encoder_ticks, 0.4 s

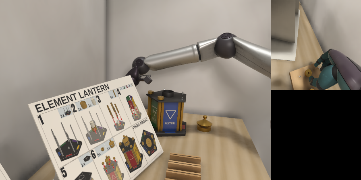R joints 47 78 63 59 -35 47 -52, 704 -135 867, 0 0 -100, 74 67 0, 19, tips 15 24 124, 14 72 126, 7 43 74, -10 40 66, -21 39 60. Torso joints 684. Base. Camera 432 821 1255, 20 -94 -26, -98 -21 3
2586,2936,2763,2716,1651,2583,1452,19,15,24,124,14,72,126,7,43,74,-10,40,66,-21,39,60,684,0,0,2048

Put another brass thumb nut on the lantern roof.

2582,2966,2763,2711,1633,2566,1447,19,15,24,124,14,71,126,7,43,74,-10,40,66,-21,39,59,684,0,0,2048
